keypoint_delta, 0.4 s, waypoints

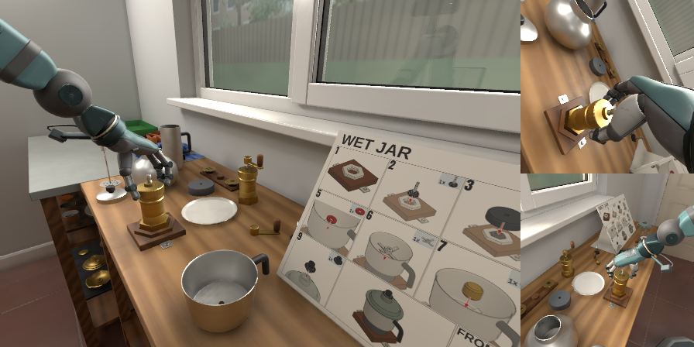R -241 242 525, 19 98 -8, 44 -1 90, 63, tips 15 8 124, 24 86 125, 6 85 125. Base. Camera 1152, 1 36 93, 100 -2 0

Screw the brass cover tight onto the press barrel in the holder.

R439528485654445531574446526t500505500i500495500m500495500 B500500500
